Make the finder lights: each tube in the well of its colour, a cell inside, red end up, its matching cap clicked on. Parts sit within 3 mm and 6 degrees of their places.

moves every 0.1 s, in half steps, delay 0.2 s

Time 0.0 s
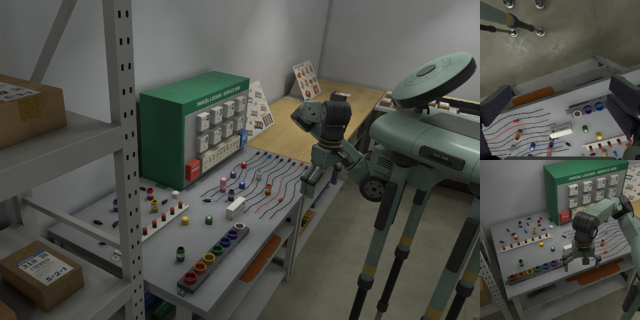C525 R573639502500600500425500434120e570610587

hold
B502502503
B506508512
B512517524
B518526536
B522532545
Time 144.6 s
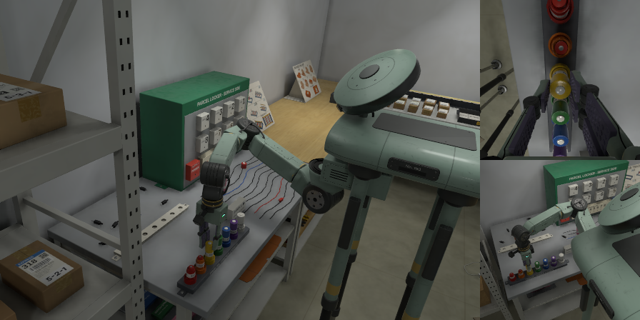C525 R491688491500600500412500547027e514629579

R500514500500500500512
R500512500
hold
hold
R500496500
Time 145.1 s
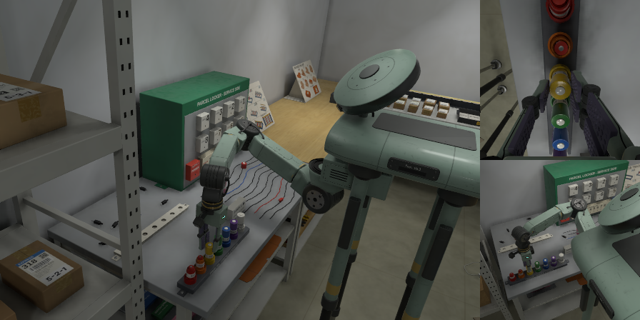C525 R491690491500600500412500547036e513630579

R500476500
R495456503
R468456519
R437470533500500500506
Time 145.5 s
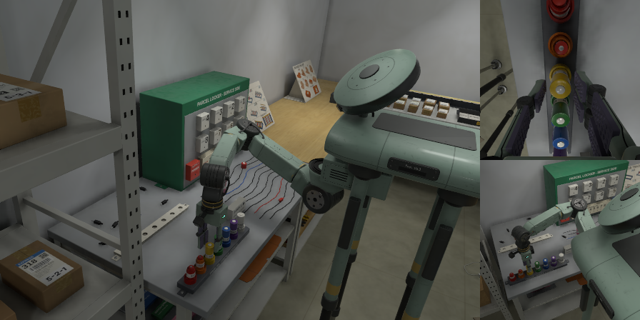C525 R490687491500600500412500547039e514628579

R412486547
R403498551
R398506554
R403510553
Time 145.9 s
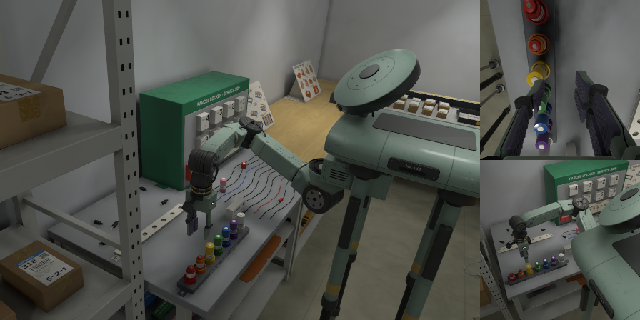C525 R474682500500600500412500548045e515630581

R401514553
R401516553502498500500
R399518552
R399520552
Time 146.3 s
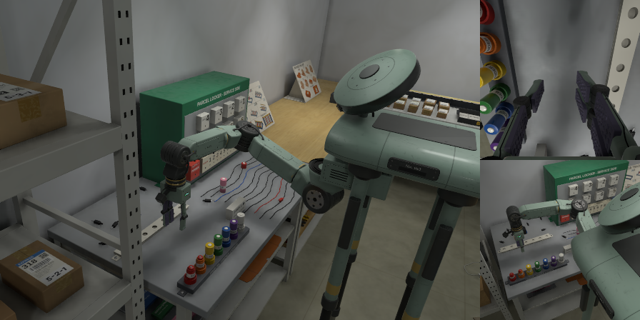C525 R455684510500600499412501547045e512634579

R401522551
R401524551
R401528553
R405532550
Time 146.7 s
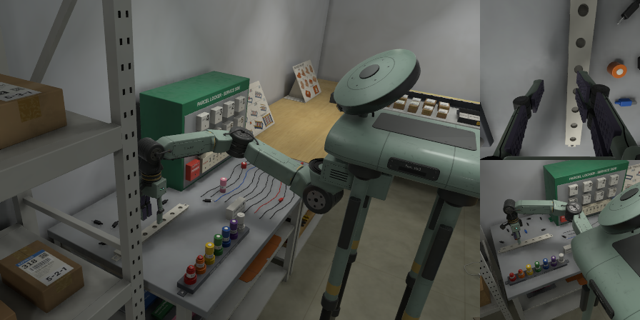C525 R432688523501600500412501547045e506639572

R422536538
R442538528
R469524515
R489510504
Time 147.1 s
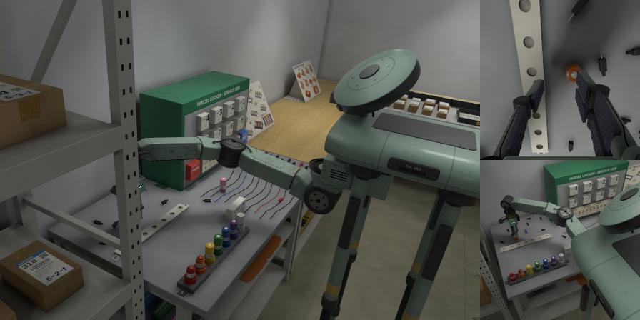C525 R417695531501600500412501547045e500644561

hold
hold
R497512495
R497524493
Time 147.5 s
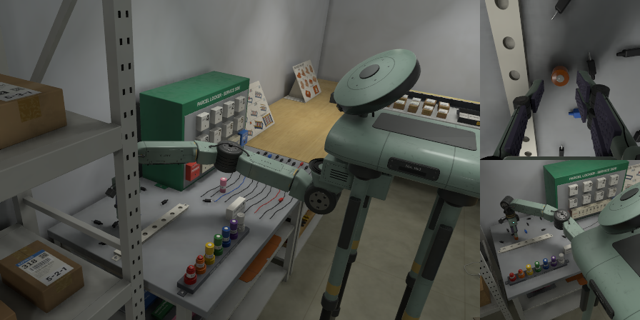C525 R414697533500600500412500547045e500645560

R499536496
R500536498500500500474
R500526500
hold
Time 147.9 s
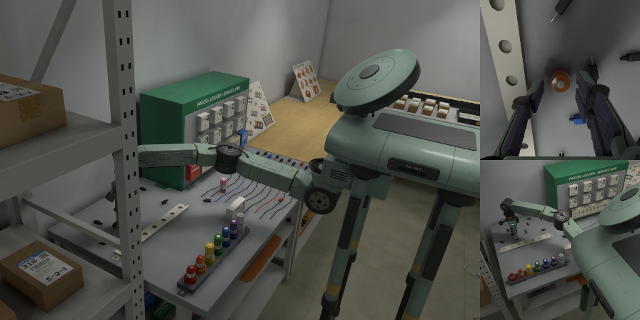C525 R414703532500600500412500547045e499648560

R500502500
hold
hold
R500482500
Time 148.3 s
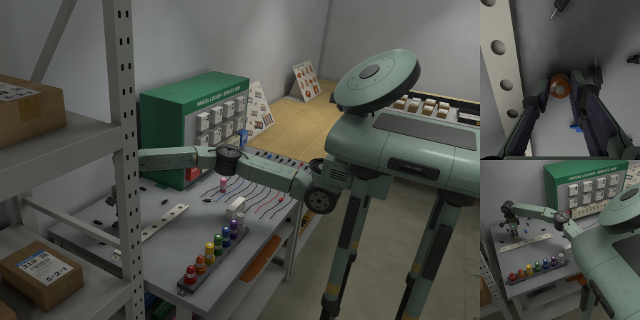C525 R414705532500600500412500547028e499649561

R503460496
R521444484
R545442468
R563450457
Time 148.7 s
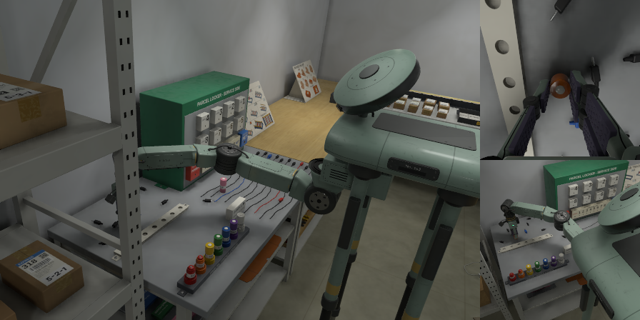C525 R414699531500600500412500547027e500645561

R573460446
R578468443
R582472440
R582476442498502498500e514488521
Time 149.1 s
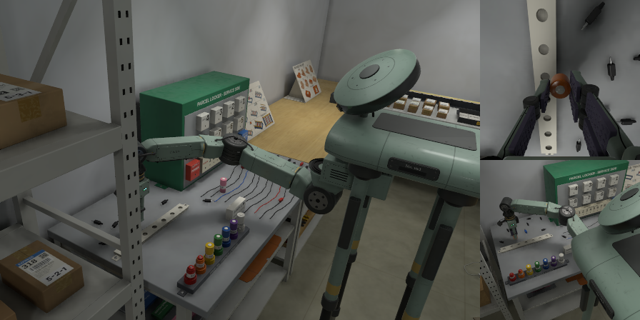C525 R428689521499600501412499547027e505638569

R582480442
R580482442498500498500
R582482440
R585484438
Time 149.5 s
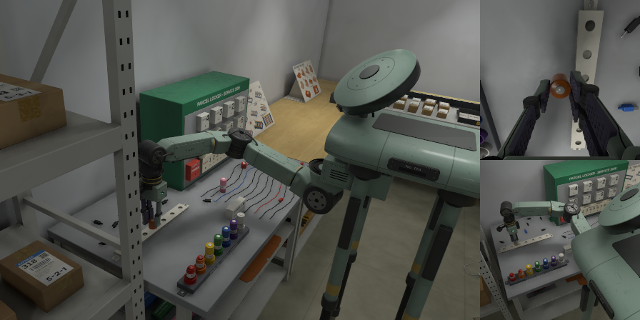C525 R445684509499600500412499547027e508635573

R583488438
R583490438
R585492438
R585496438
